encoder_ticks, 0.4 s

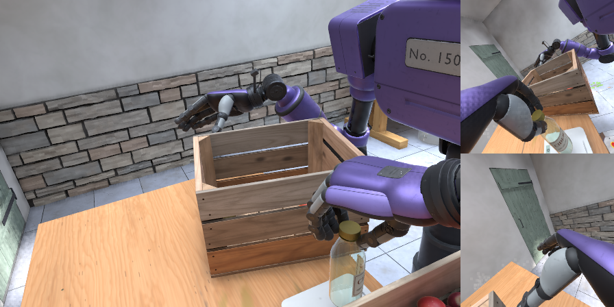R joints -11 16 37 145 20 -68 74, 597 -635 262, 82 27 -51, 37 -92 12, 168, tips 26 -19 216, 37 182 218, 7 183 219, -22 184 213, -49 181 180. L joints 76 60 -74 138 86 -41 3, 483 93 267, 2 -33 -95, -27 91 -32, 30, tips 26 -53 217, 37 -110 219, 7 -109 219, -22 -105 213, -48 -108 191. Torso joints 444. Camera 864 504 727, -29 -85 -45, -92 37 -11
1921,2231,2467,3701,2278,1274,2889,168,26,-19,216,37,182,218,7,183,219,-22,184,213,-49,181,180,2917,2734,1208,3622,3031,1578,2086,30,26,-53,217,37,-110,219,7,-109,219,-22,-105,213,-48,-108,191,444

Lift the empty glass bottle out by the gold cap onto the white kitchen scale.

1919,2229,2467,3701,2277,1277,2888,168,26,-18,216,37,182,218,7,183,219,-22,184,213,-49,181,180,2881,2737,1191,3621,2984,1598,2081,16,27,-72,211,37,-99,216,7,-101,216,-22,-105,213,-48,-108,191,445
